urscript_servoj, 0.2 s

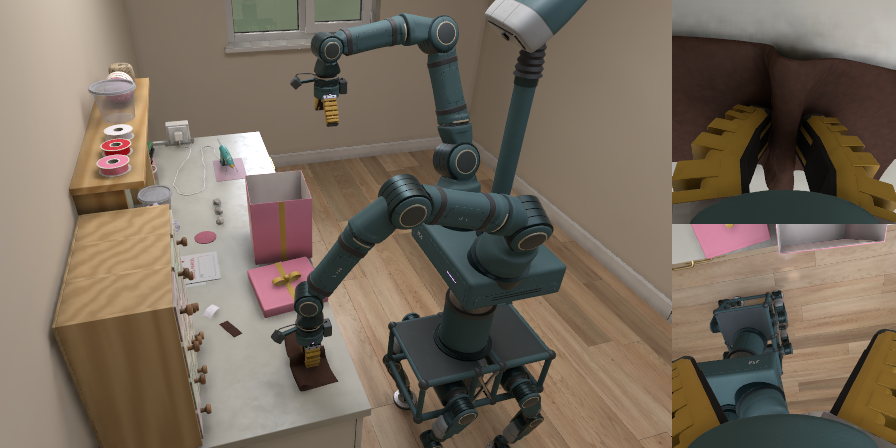R joints -3 3 3 97 -20 83 8, 449 -263 491, 0 0 -100, 0 -100 0, 87. L joints -5 64 -12 86 -18 32 15, 608 162 15, 0 0 -100, 0 -100 0, 20. Torso joints 104. Camera 815 1058 1038, -24 -80 -55, -96 28 2
servoj([-0.0464, 0.0443, 0.0500, 1.6890, -0.3532, 1.4513, 0.1464]) # right
rq_move(1) # right
servoj([-0.0827, 1.1139, -0.2081, 1.4952, -0.3141, 0.5552, 0.2608]) # left
rq_move(196) # left
set_torso([0.104])

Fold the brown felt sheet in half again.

servoj([-0.0465, 0.0452, 0.0501, 1.6878, -0.3532, 1.4519, 0.1465]) # right
servoj([-0.0835, 1.1169, -0.2091, 1.4972, -0.3144, 0.5505, 0.2627]) # left
rq_move(225) # left
